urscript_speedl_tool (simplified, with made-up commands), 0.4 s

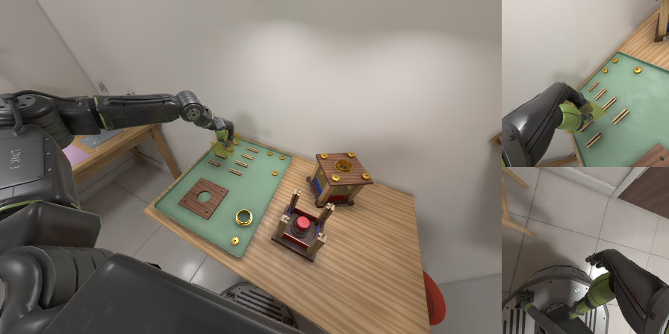R 269 979 -258, -37 77 52, 52 64 -57, 96, tips 15 -12 123, 21 106 124, 4 106 125, -13 107 122, -28 104 102. L -96 430 507, -1 100 -1, -63 -1 -78, 0, tips 15 -41 124, 23 -55 125, 7 -54 125, -10 -41 57, -21 -41 52. Base. Head 19 48. Camera 1425, 0 74 67, 100 0 0

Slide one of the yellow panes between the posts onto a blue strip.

right: speedl(in_tool([0.000, 0.000, 0.000, 0.00, 0.00, 0.00]), a=5)
right: rq_move(0)
right: set_thumb([0.000, 0.000, 0.000])
right: set_index([0.000, 0.000, 0.000])
right: set_middle([0.000, 0.000, 0.000])
right: set_ring([0.000, 0.000, 0.000])
right: set_little([0.000, 0.000, 0.000])
left: speedl(in_tool([0.211, -0.071, -0.093, -0.04, -0.01, 0.66]), a=5)
left: rq_move(255)
left: set_thumb([0.000, 0.000, 0.000])
left: set_index([0.000, 0.000, 0.000])
left: set_middle([0.000, 0.000, 0.000])
left: set_ring([0.000, -0.004, -0.002])
left: set_little([-0.002, -0.004, -0.004])
set_base([0.000, 0.000, 0.000])
set_head([0.00, 0.00])
